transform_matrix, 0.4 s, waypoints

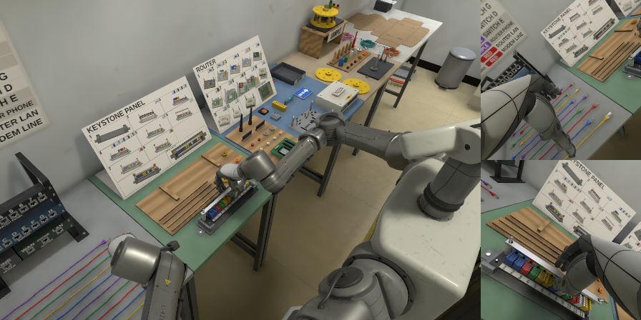R 609 -15 77, 2 1 -100, 100 1 2, 22, tips 16 32 134, 26 71 135, 7 71 135, -11 45 64. L 562 397 191, -1 0 -100, -98 21 0, 104, tips 9 10 133, 25 -112 135, 6 -113 135, -11 -113 131. Base. Camera 122 562 995, 43 -57 -71, -77 -64 5
right matrix: -0.006 1.000 0.017 0.609 1.000 0.006 0.013 -0.015 0.012 0.017 -1.000 0.077; gripper: 0.022; thumb: 0.016 0.032 0.134; index: 0.026 0.071 0.135; middle: 0.007 0.071 0.135; ring: -0.011 0.045 0.064
left matrix: -0.205 -0.979 -0.005 0.562 -0.979 0.205 -0.002 0.397 0.003 0.005 -1.000 0.191; gripper: 0.104; thumb: 0.009 0.010 0.133; index: 0.025 -0.112 0.135; middle: 0.006 -0.113 0.135; ring: -0.011 -0.113 0.131
base: 0.000 0.000 0.000

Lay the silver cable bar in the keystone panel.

right matrix: -0.006 1.000 0.017 0.609 1.000 0.006 0.012 -0.015 0.012 0.017 -1.000 0.079; gripper: 0.030; thumb: 0.015 0.027 0.134; middle: 0.007 0.072 0.135; ring: -0.011 0.044 0.071
left matrix: -0.205 -0.979 -0.005 0.562 -0.979 0.205 -0.001 0.397 0.002 0.005 -1.000 0.191
